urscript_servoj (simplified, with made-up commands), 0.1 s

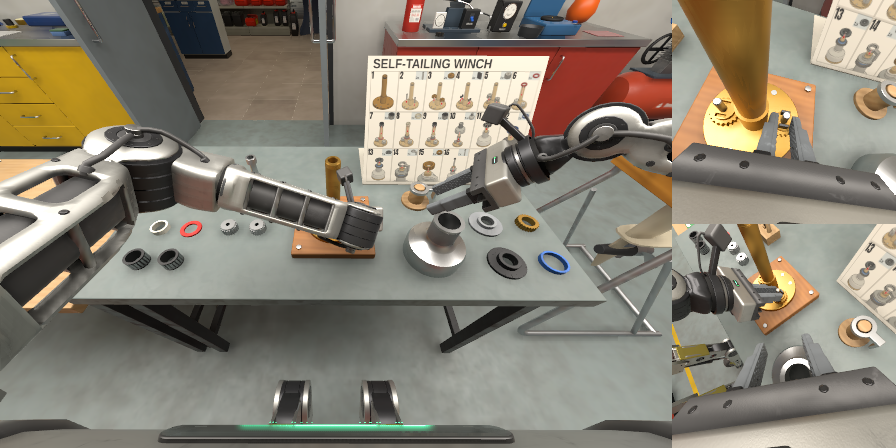R joints 103 73 -109 118 -71 46 -29, 428 -193 175, 27 58 -76, 90 -43 -1, 49. L joints 81 7 -110 99 -150 81 108, 488 -35 63, 74 -1 -68, 0 -100 0, 17. Torso joints 380. Base. Head 0 50. Camera 117 0 469, 64 0 -77, 0 -100 0
right: servoj([1.8060, 1.2712, -1.9081, 2.0624, -1.2416, 0.7978, -0.4985])
right: rq_move(141)
left: servoj([1.4192, 0.1138, -1.9166, 1.7256, -2.6207, 1.4175, 1.8843])
left: rq_move(216)
set_torso([0.380])
set_base([0.000, 0.000, 0.0000])
set_head([0.0009, 0.8736])

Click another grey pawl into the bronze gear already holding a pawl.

left: servoj([1.4250, 0.1168, -1.9104, 1.7459, -2.6140, 1.4330, 1.8871])
left: rq_move(193)
set_base([0.000, 0.000, 0.0005])
